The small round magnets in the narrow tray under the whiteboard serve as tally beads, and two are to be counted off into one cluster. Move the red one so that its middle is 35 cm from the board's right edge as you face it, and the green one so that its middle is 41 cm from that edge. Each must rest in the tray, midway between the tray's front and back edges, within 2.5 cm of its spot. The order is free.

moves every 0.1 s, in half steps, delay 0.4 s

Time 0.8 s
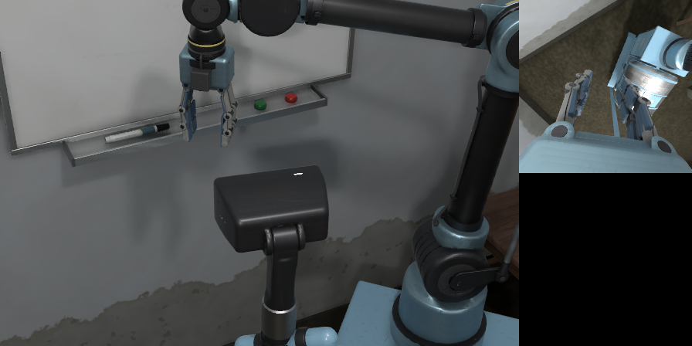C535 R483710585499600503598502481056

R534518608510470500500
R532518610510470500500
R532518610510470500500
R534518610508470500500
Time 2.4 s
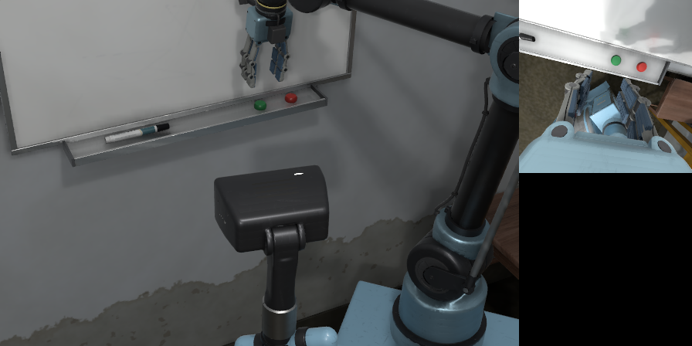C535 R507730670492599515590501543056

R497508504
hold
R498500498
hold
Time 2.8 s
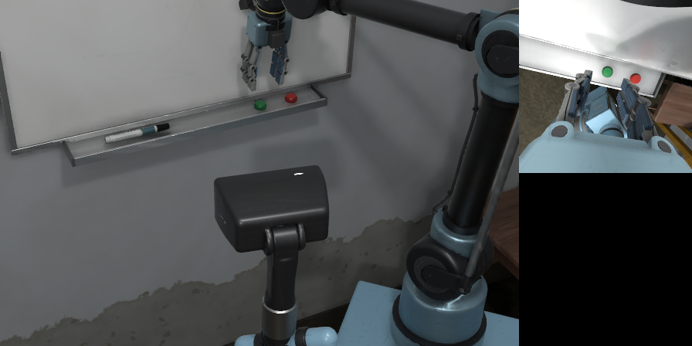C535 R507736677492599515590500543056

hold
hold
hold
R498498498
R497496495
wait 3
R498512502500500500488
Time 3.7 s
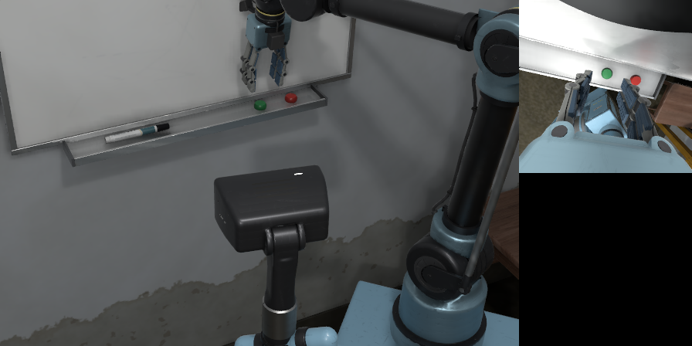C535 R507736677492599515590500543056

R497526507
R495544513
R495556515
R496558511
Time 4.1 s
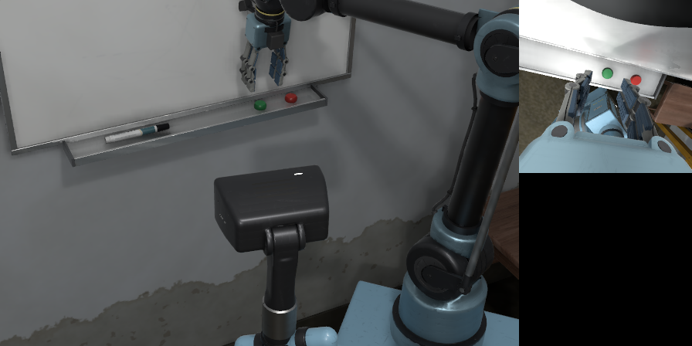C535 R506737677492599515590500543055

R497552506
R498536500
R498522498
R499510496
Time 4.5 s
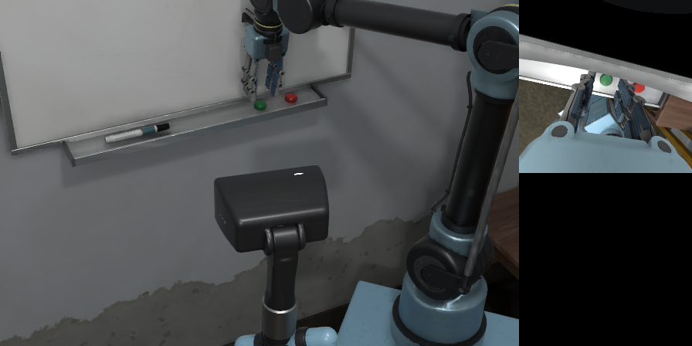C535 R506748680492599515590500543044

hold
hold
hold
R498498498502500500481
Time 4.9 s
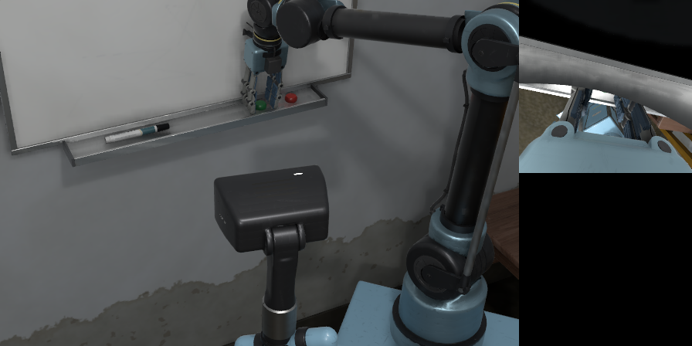C535 R506753680492599515590500543044

hold
R498500498
hold
R493494497
R485482491
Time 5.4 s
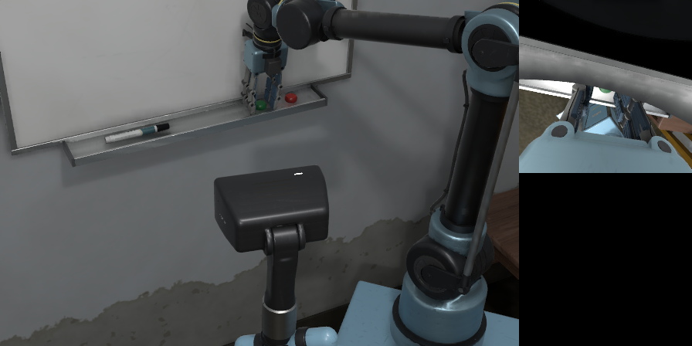C535 R506753680492598516590500543029

R465478481
R439484470
R414492459
R405496453
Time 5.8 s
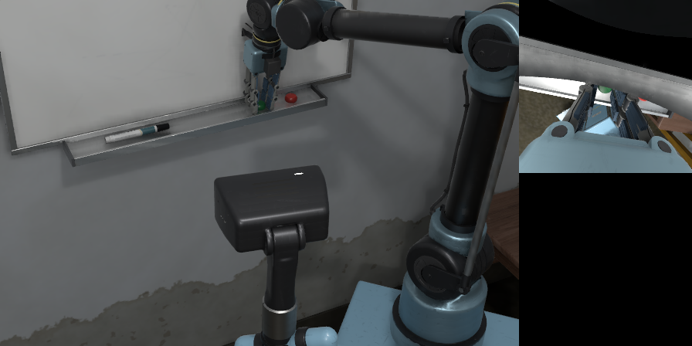C535 R504752679492598516590500543028

R402498451
R404500451
R417500457
R439500470
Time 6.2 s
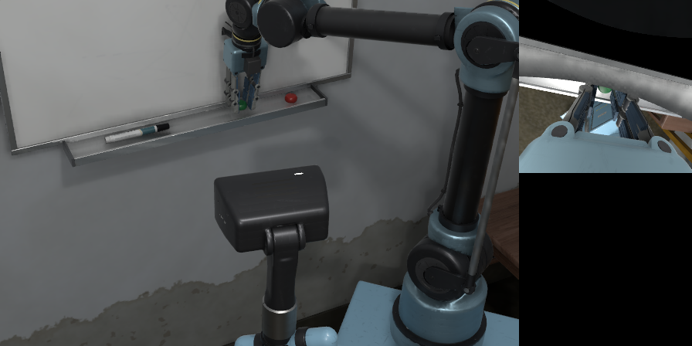C535 R490750673493598517590500543028

R465500481
R483500491
hold
hold
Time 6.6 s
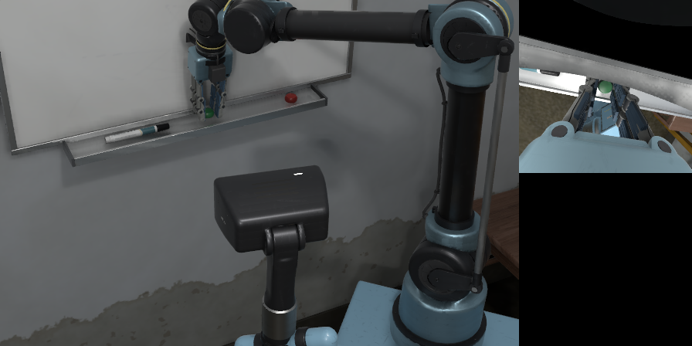C535 R473750665493598517590499543028

hold
R500512498
R502524498
R502520498
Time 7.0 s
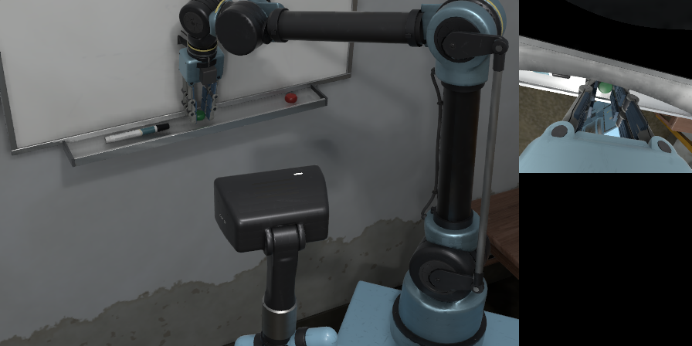C535 R471750664492598516590500543028

R500506498
R496502499500500498507
hold
hold
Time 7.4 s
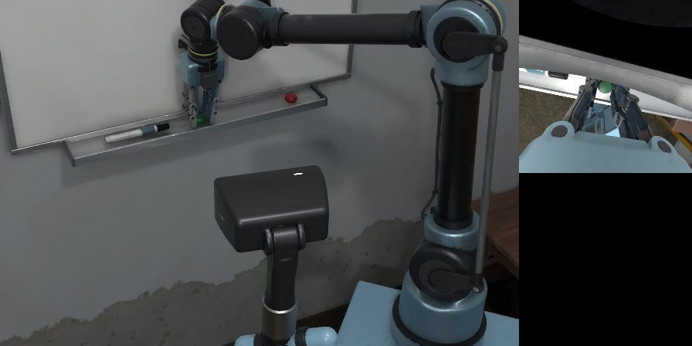C535 R472753664492598516590500543028

R498502498
hold
hold
R498502498500500500516
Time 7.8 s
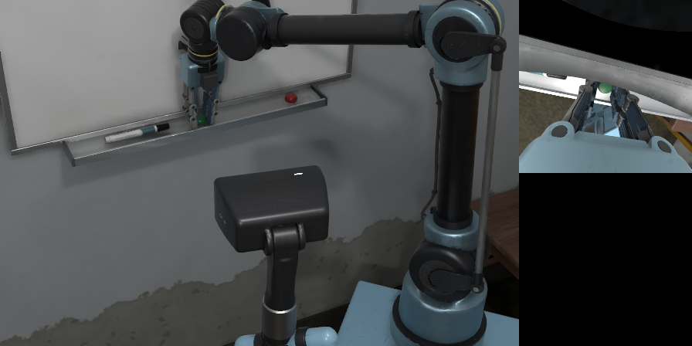C535 R472753664493598516590500543028

hold
hold
hold
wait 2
R498486498
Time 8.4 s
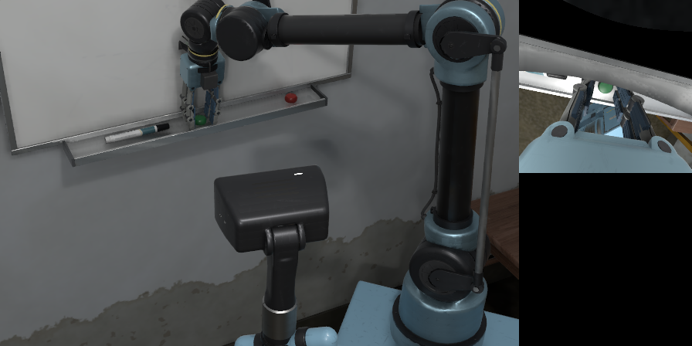C535 R472753664492598516590500543044

R502470498
R515452505
R534448515
R562462528
R584484539
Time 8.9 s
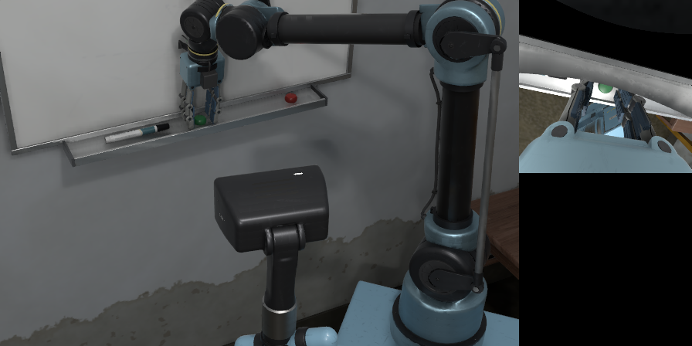C535 R472751664493598516590500543044

R598498543
R598500543
R597500545
R597500545
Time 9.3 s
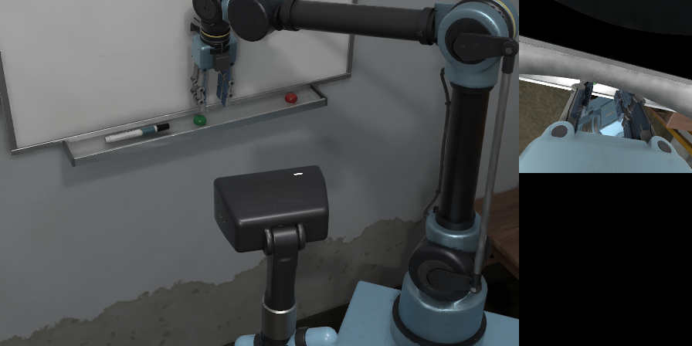C535 R483744669492598516590500543044

R599500546502502498500
R596500543
R585504537
R569508532
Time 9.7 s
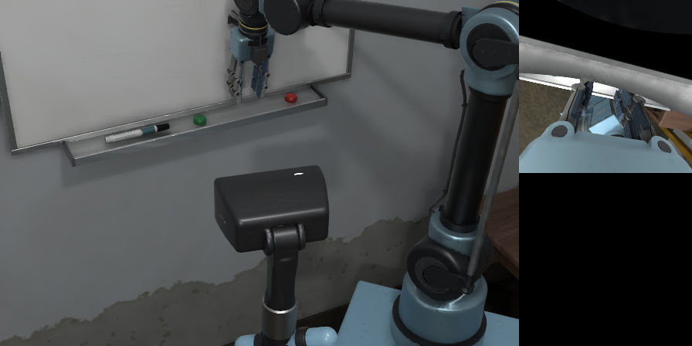C535 R503744678492598515590501543044

R547512521
R526514511
R509510504
hold
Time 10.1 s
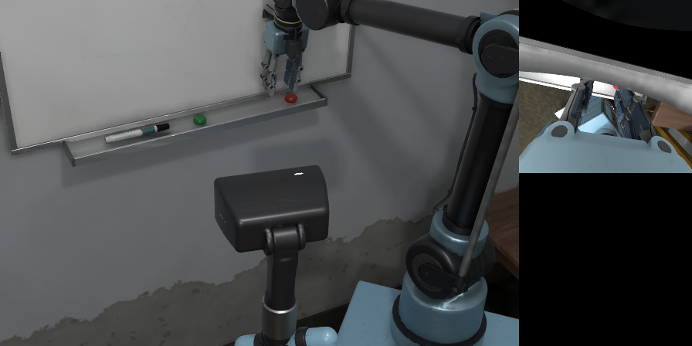C535 R520745686492598516590500543044

R498498500500500500500
R498498498
hold
R498506498
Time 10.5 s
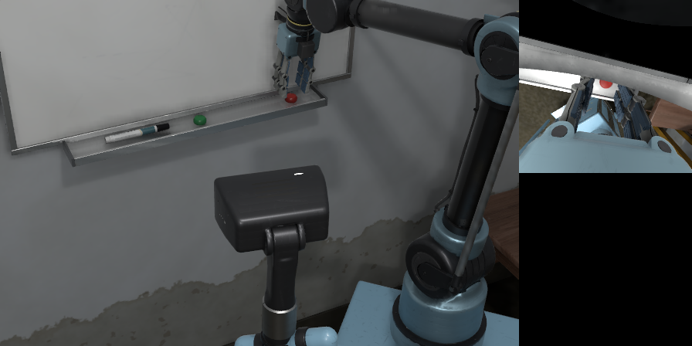C535 R524747688493598516590500543044

R496520497
R496530497
R498528498
R498518500
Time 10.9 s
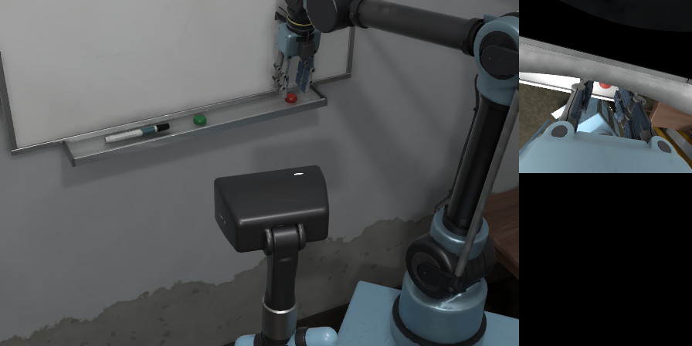C535 R524748688492598516590500543044

R498508498498500500500
hold
hold
hold
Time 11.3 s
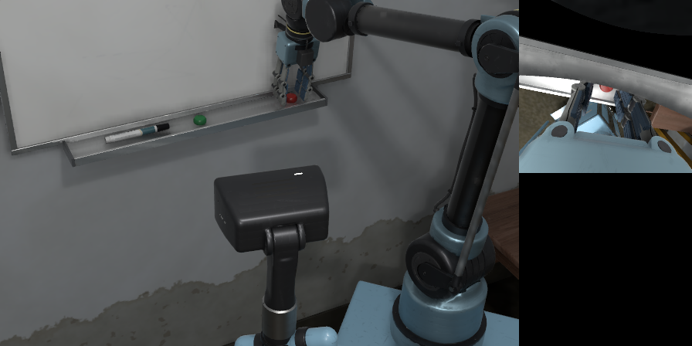C535 R523753688492598516590500543044

R500498498500500498481
hold
R498500498
hold
R491494494
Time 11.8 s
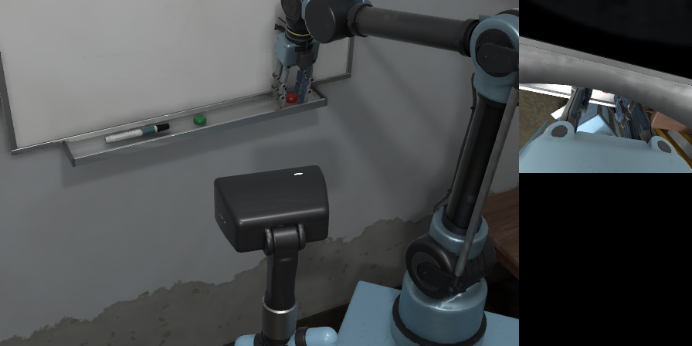C535 R523753688493599515590500543042

R481482490
R457476478
R428484464
R403494453
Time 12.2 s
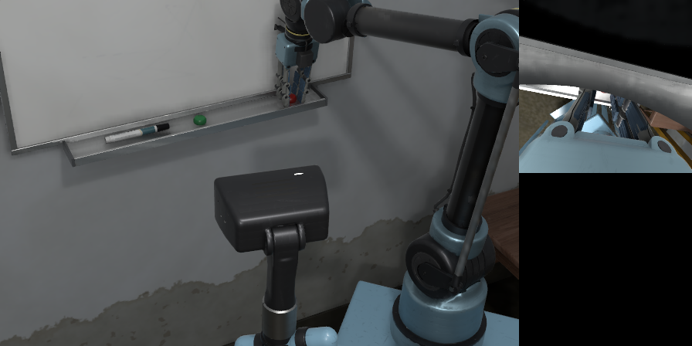C535 R523753688493599515590499543028

R394498449
R392498447
R394500447
R407500454
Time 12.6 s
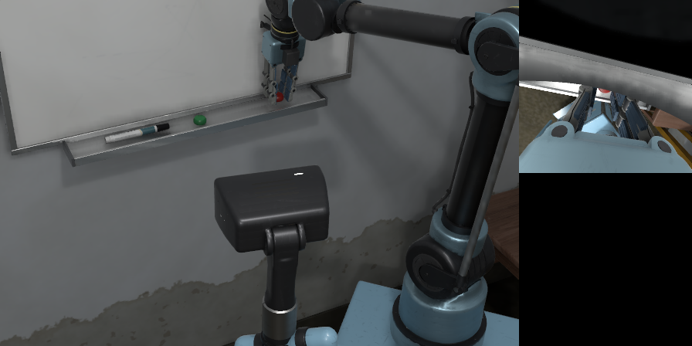C535 R511750682494599516590499543028

R430500464
R457500478
R481500490
hold
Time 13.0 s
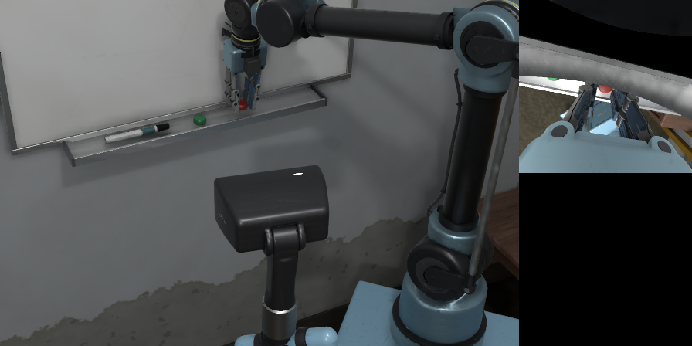C535 R490750672494599516590499543028

hold
hold
R498512498
R496522497
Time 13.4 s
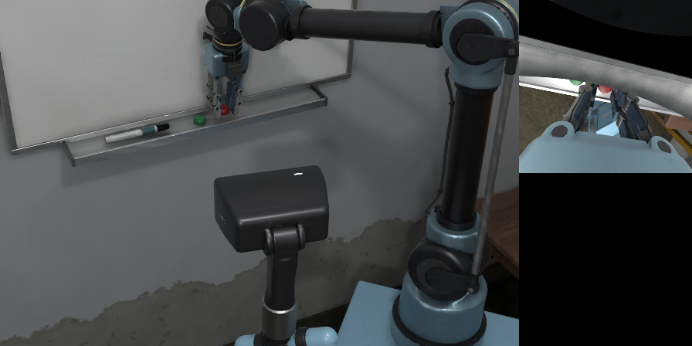C535 R485750670493599515590500543028

R496520497
R498506498
hold
hold
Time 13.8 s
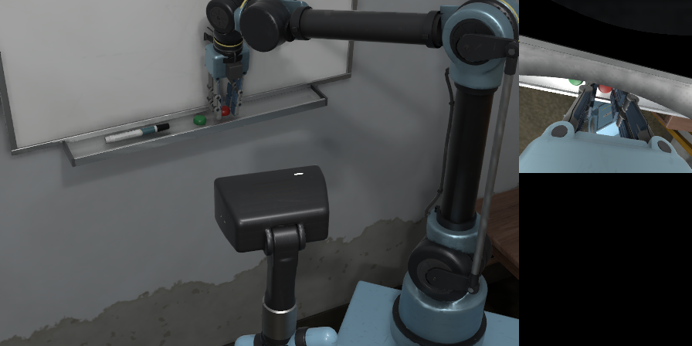C535 R485753670493599515590500543028

R500500498500500502516
hold
hold
hold
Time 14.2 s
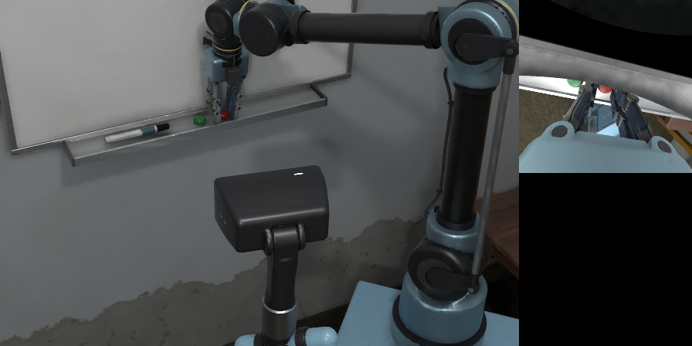C535 R485753670493599515590500543028

R498498498
R499486496
R499470494
R505448487
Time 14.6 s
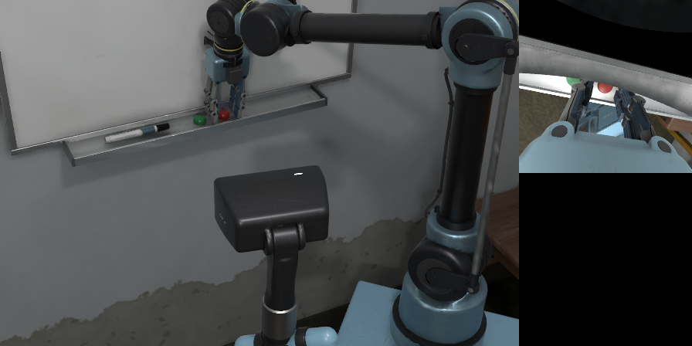C535 R485753670493599515590500543044

R511434476
R524432452
R532440429
R539448414
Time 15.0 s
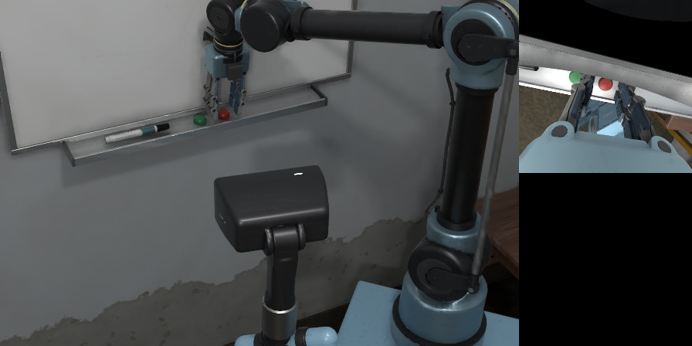C535 R485748669493599515590500543044

R542456410
R538464418
R534470429
R522478447
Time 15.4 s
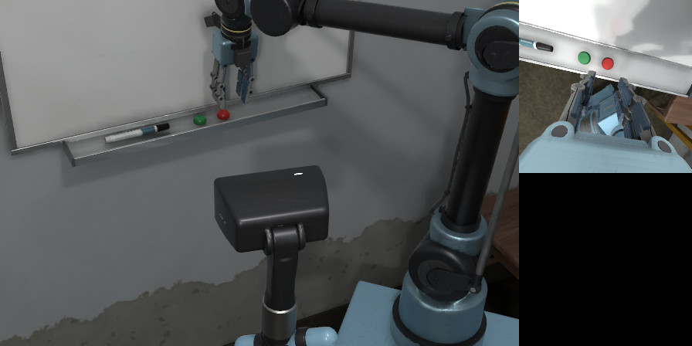C535 R491736657492599515590500543044

R515484462
R508492479
hold
hold
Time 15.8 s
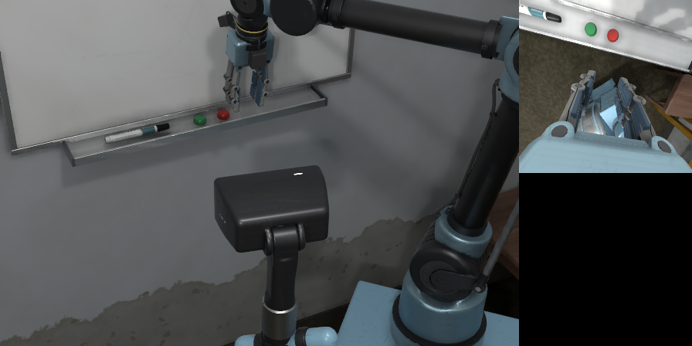C535 R498730643492598516590500543044

hold
hold
hold
hold
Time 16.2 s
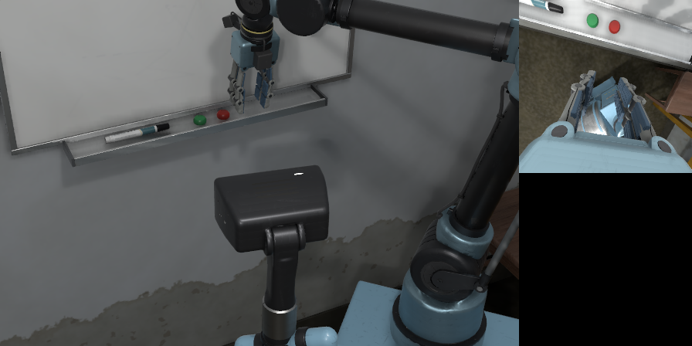C535 R499729641492599515590500543044

hold
hold
hold
hold
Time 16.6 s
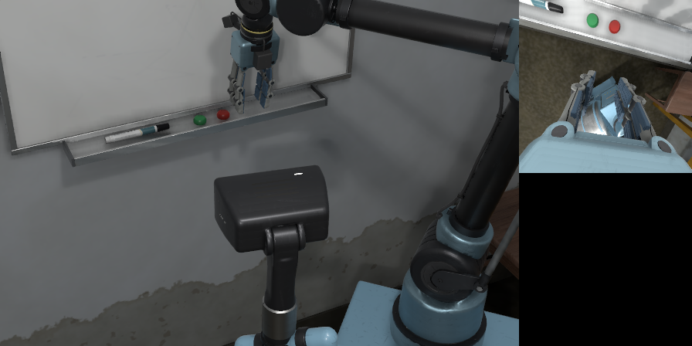C535 R499729641492599515590500543044

hold
hold
hold
hold
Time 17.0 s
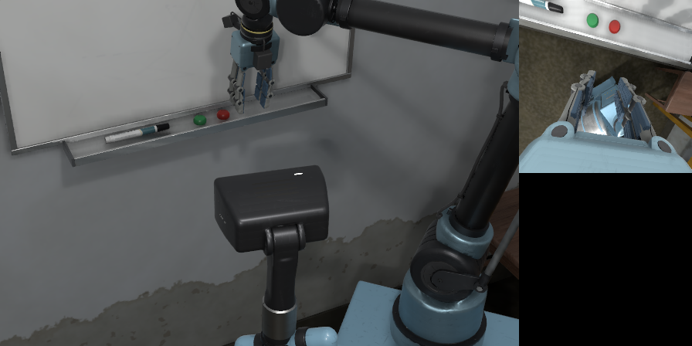C535 R499729641492599515590500543044

done
